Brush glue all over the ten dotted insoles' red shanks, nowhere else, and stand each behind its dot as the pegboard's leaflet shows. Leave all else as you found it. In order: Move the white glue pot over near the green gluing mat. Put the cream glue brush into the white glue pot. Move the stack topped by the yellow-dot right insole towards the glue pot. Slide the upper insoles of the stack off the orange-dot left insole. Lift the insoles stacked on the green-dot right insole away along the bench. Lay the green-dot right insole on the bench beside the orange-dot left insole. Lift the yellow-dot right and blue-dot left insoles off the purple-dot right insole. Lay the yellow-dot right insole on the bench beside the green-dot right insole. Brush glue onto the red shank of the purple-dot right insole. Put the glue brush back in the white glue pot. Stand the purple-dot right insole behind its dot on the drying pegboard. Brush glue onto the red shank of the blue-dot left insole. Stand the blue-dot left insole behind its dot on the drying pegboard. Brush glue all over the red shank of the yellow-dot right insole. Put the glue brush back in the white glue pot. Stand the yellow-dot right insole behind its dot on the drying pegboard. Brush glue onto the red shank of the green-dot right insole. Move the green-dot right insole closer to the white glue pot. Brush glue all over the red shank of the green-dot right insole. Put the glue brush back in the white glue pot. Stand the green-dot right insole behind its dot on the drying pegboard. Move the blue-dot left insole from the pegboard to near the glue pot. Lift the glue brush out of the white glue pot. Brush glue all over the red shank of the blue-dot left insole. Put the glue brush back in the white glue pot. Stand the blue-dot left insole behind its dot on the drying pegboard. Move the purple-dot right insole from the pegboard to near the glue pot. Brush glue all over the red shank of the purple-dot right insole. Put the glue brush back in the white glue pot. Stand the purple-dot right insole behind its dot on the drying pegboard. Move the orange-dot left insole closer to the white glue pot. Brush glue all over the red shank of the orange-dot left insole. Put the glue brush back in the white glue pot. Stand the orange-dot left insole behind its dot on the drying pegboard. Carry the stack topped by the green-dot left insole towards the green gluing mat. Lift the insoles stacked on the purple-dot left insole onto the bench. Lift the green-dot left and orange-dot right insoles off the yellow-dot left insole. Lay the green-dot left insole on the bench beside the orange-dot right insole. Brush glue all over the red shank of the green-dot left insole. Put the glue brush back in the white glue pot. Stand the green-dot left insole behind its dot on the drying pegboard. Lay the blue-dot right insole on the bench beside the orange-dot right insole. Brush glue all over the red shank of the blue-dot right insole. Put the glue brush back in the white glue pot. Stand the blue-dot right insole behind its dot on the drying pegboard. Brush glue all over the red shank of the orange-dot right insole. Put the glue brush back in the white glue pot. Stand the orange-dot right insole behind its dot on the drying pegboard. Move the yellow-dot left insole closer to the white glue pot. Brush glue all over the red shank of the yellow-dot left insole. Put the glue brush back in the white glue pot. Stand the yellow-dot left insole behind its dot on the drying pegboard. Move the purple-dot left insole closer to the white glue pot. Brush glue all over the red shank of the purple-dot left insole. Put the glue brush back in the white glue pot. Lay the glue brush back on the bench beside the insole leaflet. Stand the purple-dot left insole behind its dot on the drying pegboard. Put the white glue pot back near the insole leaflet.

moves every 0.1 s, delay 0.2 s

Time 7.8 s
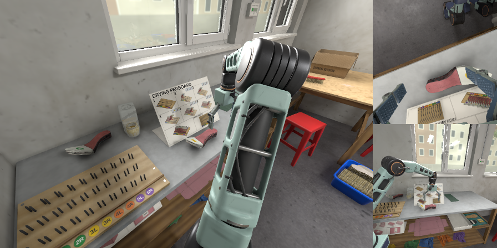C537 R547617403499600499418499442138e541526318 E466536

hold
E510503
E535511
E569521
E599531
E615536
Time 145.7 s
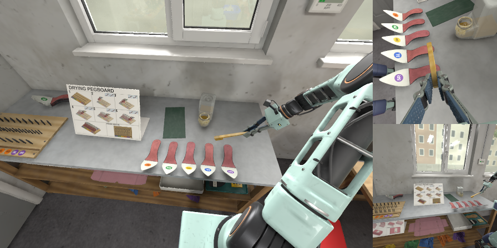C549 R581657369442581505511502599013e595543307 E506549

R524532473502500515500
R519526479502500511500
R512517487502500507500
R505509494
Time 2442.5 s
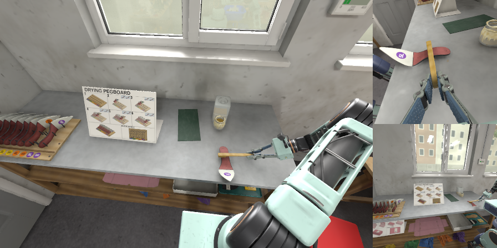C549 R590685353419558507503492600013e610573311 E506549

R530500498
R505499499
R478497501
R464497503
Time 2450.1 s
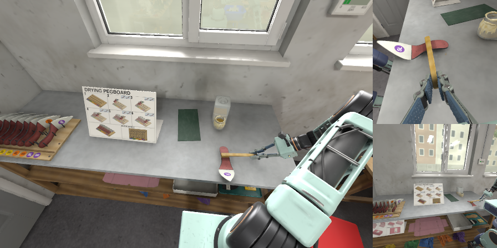C549 R594684352426567507502492600013e608568311 E506549

R478497501
R464498502
R466500502
R481502501
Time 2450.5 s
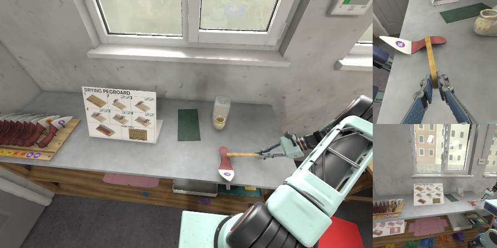C549 R599684352426567507503492600013e609568311 E506549

R498502500500500500500
R515501499
R528500498
R534500498500500499500
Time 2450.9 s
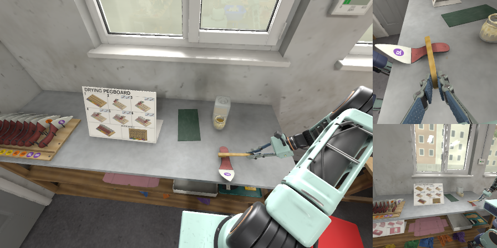C549 R590684353427568507502492600013e606564312 E506549

R530500499
R505499499
R478497501
R464497502
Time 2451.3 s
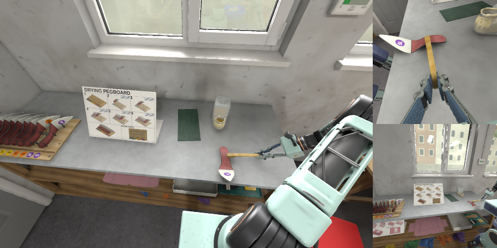C549 R603684352427568507502492600013e609570310 E506549

R466500502
R480502501500500500500
R497502500
R516501499
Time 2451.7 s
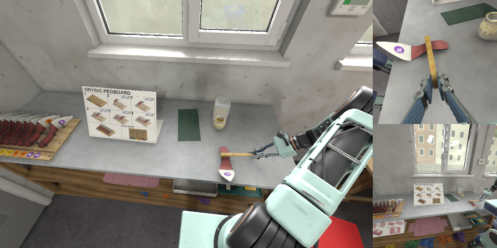C549 R591684352428569507502492600013e606564312 E506549

R528501498500500500500
R535500498500500499500
R530500499
R505498500
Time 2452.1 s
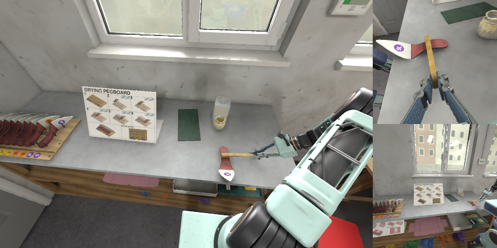C549 R594684352428569507502492600013e607566311 E506549

R478497501
R465498502
R466500502
R480502501500500500500
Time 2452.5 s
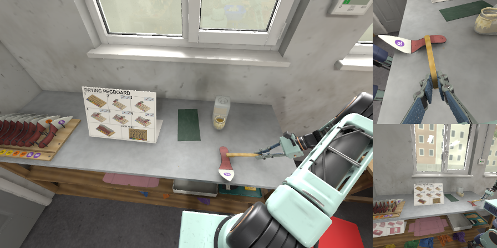C549 R599684352428569508502492600013e608566311 E506549

R498502500
R516501499
R528500498
R534500498500500499500
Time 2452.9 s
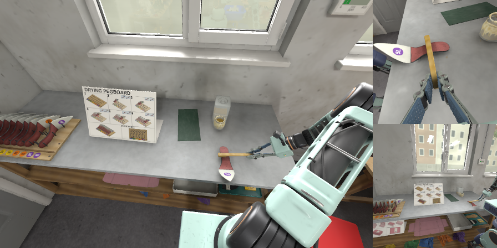C549 R590684353429570508502492600013e605562312 E506549

R530500499
R505498500
R478497501
R464498502
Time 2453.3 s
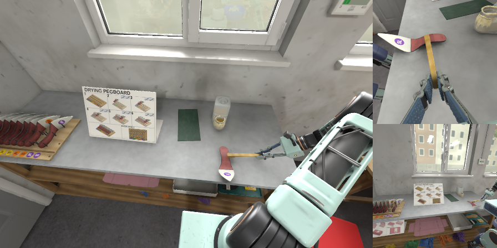C549 R603684352429570507502492600013e609568310 E506549

R466500501
R481502501500500500500
R498502500
R516501500500500500500
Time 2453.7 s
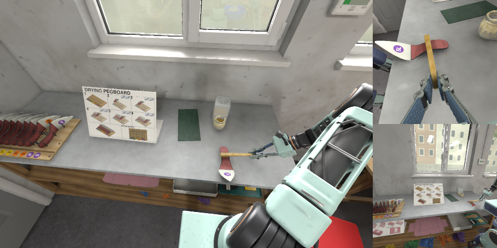C549 R591684352430571508502492600013e605561312 E506549

R528500499
R531500498500501499500
R528500498
R517500499
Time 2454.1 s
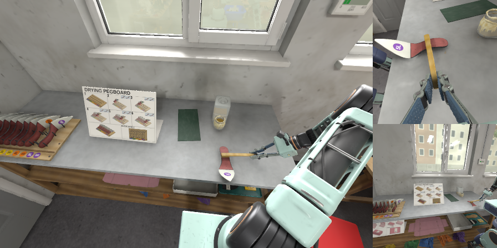C549 R596684352430571507502492600013e606564311 E506549

hold
R500500500
hold
R498500500
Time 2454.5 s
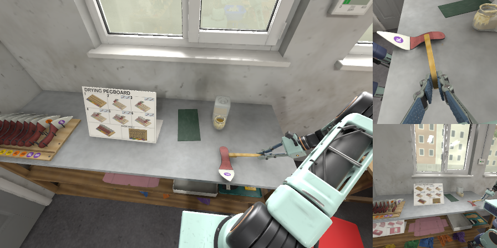C549 R604684352430571508503492600013e608567310 E506549

R486498501
R472497502
R466498502
R467500502
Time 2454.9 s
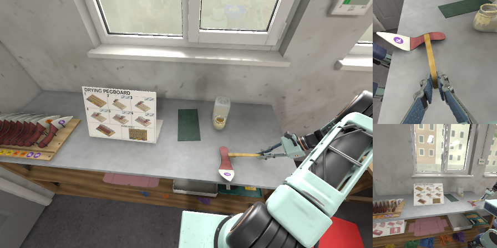C549 R601684352430571508503491600013e607565310 E506549

R481502501499499500500
R497502500
R515502499500500499500
R528501498
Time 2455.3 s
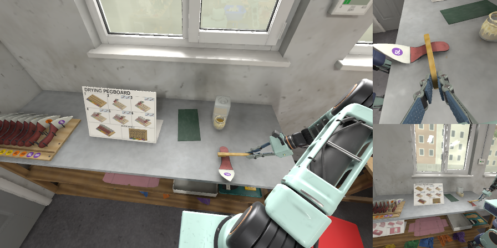C549 R589684353431572508503492600013e603560312 E506549

R534500498
R530499499
R505498500
R478497501
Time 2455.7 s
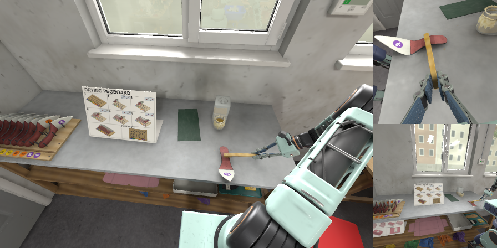C549 R599684352432573508502492600013e606564311 E506549

R464498502
R466500502
R480502501500500500500
R498502500
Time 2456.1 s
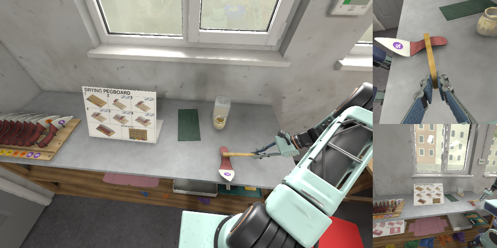C549 R596683352432573508503492600013e604561311 E506549

R516501499500500500500
R528500498
R533500498500500499500
R531500499
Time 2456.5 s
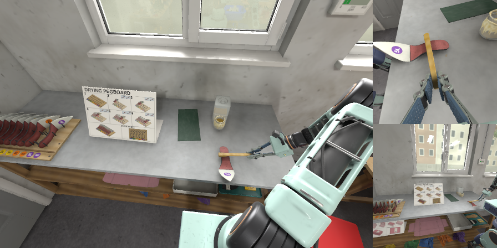C549 R592684352432573508503492600013e604560312 E506549

R506499499
R478497501
R464497503
R466500502
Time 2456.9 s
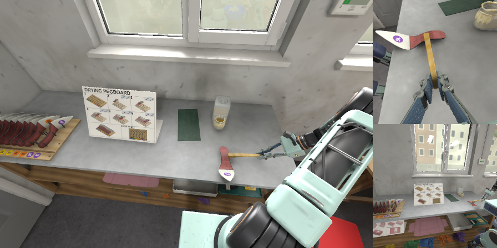C549 R601684352433573508503492600013e606564311 E506549

R481502501
R498502500500500500500
R516501499
R528501498
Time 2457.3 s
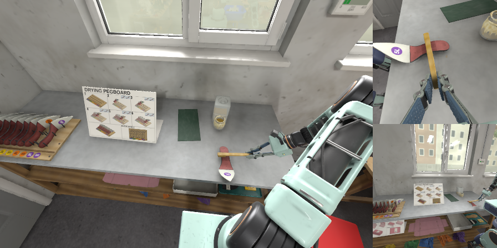C549 R589684353433574508502492600013e602558312 E506549

R534500498500500499500
R530500498
R505498499
R477497501
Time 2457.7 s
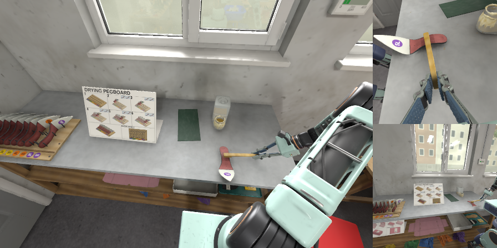C549 R599684352434574508502492600013e605562311 E506549

R464498503
R466500502
R481502501
R498502500500500500500
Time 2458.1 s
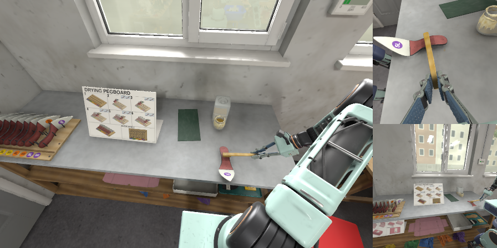C549 R594683352435575508503492600013e603558311 E506549

R515501499
R528500498500500499500
R535500498
R531500499
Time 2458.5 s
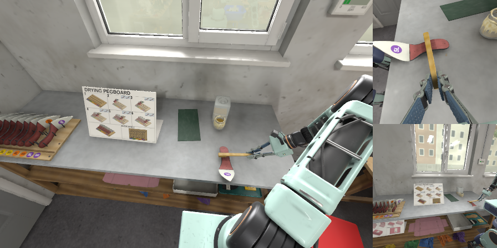C549 R591684352435575508502492600013e602558312 E506549

R504499500
R478497501
R464498502
R466500502
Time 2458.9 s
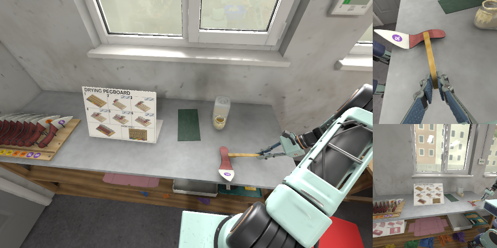C549 R601684352435575508502492600013e605562311 E506549

R481502501500500500500
R498502500
R515501499500500500500
R528500498
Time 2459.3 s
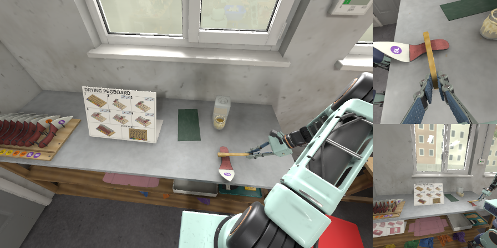C549 R589684352436576508502492600013e601556312 E506549

R534500498500500499500
R531500499
R504498500
R478497501
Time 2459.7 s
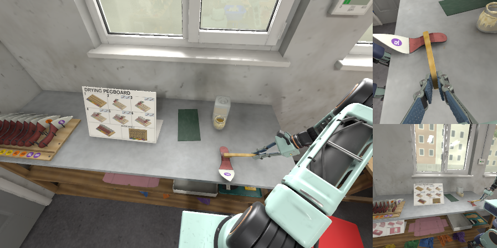C549 R599684352436577508502492600013e604560311 E506549

R464498502
R465500502
R481502501
R498502500500500500500
